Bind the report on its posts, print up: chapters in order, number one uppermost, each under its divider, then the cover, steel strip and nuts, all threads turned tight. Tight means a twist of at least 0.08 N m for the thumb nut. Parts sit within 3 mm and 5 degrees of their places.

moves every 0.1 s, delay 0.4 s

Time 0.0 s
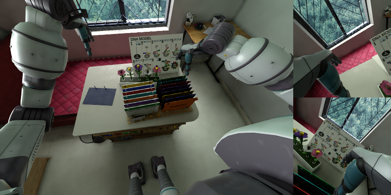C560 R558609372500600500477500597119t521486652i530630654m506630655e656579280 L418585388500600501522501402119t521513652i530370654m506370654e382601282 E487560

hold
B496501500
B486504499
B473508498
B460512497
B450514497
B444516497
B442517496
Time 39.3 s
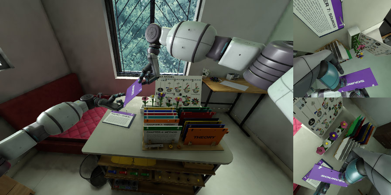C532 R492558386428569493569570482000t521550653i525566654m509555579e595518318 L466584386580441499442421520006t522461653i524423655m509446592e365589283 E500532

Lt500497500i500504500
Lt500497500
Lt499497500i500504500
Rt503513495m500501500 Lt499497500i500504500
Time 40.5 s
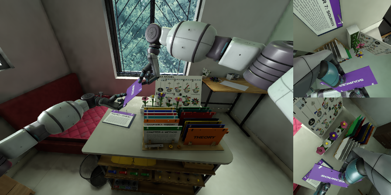C532 R492558386428569493569570482000t521550652i525566654m509556579e595518318 L467582386581441499442421520000t521453653i525433655m509446592e365589284 E500532

Rt501500500i500501500 Lm500500496
Rt501500500 Lm500500496
Rt501500500
Rt501500500i500501500 Lt504482493i497519491m500500496
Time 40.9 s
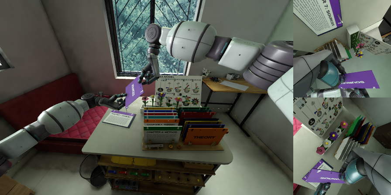C532 R492558386428569493569570482000t521550653i525566655m509556579e595518319 L467582386581441499442421520000t522450652i531436654m509446588e365589284 E500532

Rt501498499i499502499
Ri499502499
Rt501498499i499502499 Lt507483493m500499498
Rt501499500i500501500
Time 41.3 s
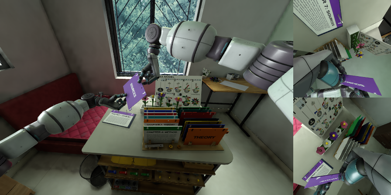C532 R492558386428569493569570482000t520548653i525568655m509556579e595518319 L467582386581441499442421520000t521449652i532436654m509446583e365589284 E500532

R500499500
R503496500t500501500m500498514 Lt509482493
R508493501t501507498i501494498m500498510
R513489501501498499500t500498501i500503501m500500511 L497502498498497502500
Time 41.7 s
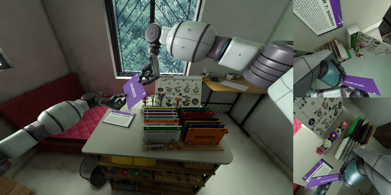C532 R492558386428569493569570482000t521546652i524571654m509556579e595518318 L467582386581441499442421520000t519449652i529436654m509445579e365589284 E500532

R516486501503495497500t500502500i500499500m500501502 L494504495495493505500
R512489500507490494500t501507498i501494498m500500497 L488506490493488509500
R506495499510485490500t500498501i500502501m500500501 L484508486490483512500t510482493e463474465
R502502498513481487500t499494502i499505502 L481510485488480514500e461466461
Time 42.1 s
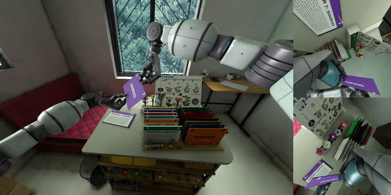C532 R495556386428569493569570482000t522549651i525568653m509554589e596517318 L467583386581441499442421520000t520449652i529436654m509445579e365589284 E500532

R500505497516478486500 L481511485487480514500e465463463
R500507497517477485500 L482512485487480515500
R501507497517478485500 L484511486487480516500t511482493
R500506498515479487500e502487495 L485509487488481514500
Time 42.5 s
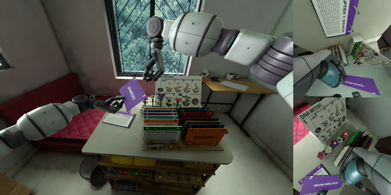C532 R500553386438578490578562503000t522548652i525570654m509554591e597514317 L462587383586455523450415519000t520449652i529436654m509445579e354583273 E500532

R499507497513480488500 L486508488489483513500
R499506497512480489500 L487508489490484512500
R501507498509480491500 L489508490490484512500t512481493
R502507499507479492500 L489509490489484512500
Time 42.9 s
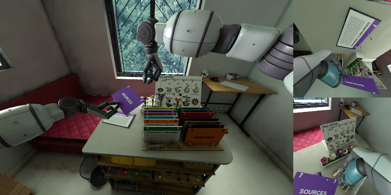C532 R501557386460591493581539544000t521544653i524573655m509554593e597508315 L454593378581481556463410522000t520449652i529436654m509445579e341567259 E500532

R502507499506477493500e512501495 L489509491488483513500
R501508498504474493500e513500494 L488510491488481514500
R501509498504472492500e515503494 L487512491489481513500
R501510498504471492500e517507494 L488515492489482512500
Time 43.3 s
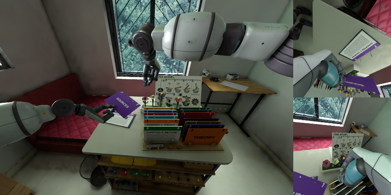C532 R502560385476597498567518572000t521544653i524573655m509554593e599506313 L448598374566503575473407527000t521449652i529436654m509445579e336554254 E500532

R501513498503472492500e515508495 L491520494491486510500
R502517499503475493500e516510495 L495525497494491507500
R501527499502482496500e513515498 L498529499
R501537499501490498500e508517501 L499529499
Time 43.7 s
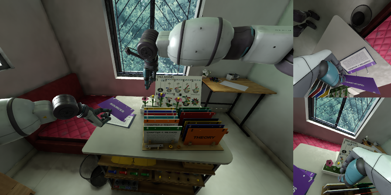C532 R503564384490599498534506594000t521544653i524573655m509554593e604506311 L441604370541526587482408536000t521449652i529436654m509445579e336549256 E500532

R500541499500495499500e505519503 L500522499
R499540499e500519505 L500513500
R500531500 L500506500
R501519500
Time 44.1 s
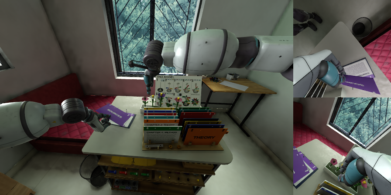C532 R504574383500600500503500600000t521544653i524573655m509554593e610511310 L438615369529535589485410541000t521449652i529436654m509445579e339551261 E500532

R500507500
hold
hold
R500500500
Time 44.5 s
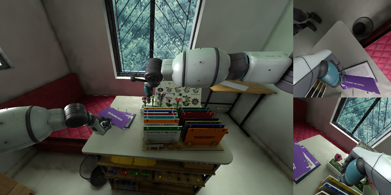C532 R504588383500600499500501600000t521544653i524573655m509554593e610518311 L439620369529536589485410541000t521449652i529436654m509445579e339553261 E500532

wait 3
L500499500499499498500
L500498500499498495500
L499497500498496491500
L499496499497495488500
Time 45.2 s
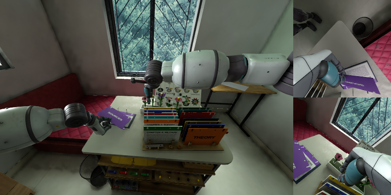C532 R504589383500600500500500600000t521544653i524573655m509554593e610519311 L439620369529536589486410541000t521449652i529436654m509445579e339553261 E500532

L499495500497495487500
L499495500497495487500
L500496499497496488500
L500497499498497491500
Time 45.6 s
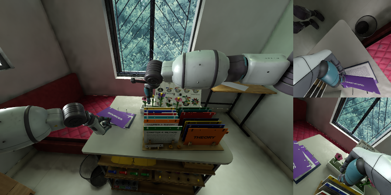C532 R504589383500600500500500600000t521544653i524573655m509554593e610519311 L439619369528535589477412542000t521449652i529436654m509445579e339553259 E500532

L499498500499499495500
L499499500500500498500
L500500500500500499500
hold
